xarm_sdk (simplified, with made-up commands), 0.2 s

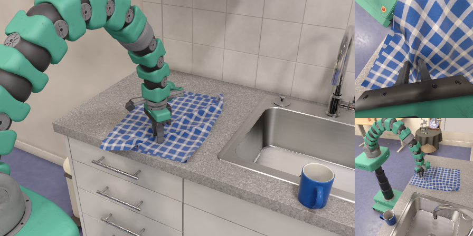R 616 -50 14, 2 0 -100, 55 83 1, 23. Camera -257 -625 713, 74 43 -51, 49 -87 -1
arm.set_servo_cartesian([616.3, -49.7, 14.2, 179.4, 0.7, 146.3])
arm.set_gripper_position(181)

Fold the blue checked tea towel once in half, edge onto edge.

arm.set_servo_cartesian([615.5, -51.0, 11.7, 180.2, 0.8, 146.0])
arm.set_gripper_position(184)
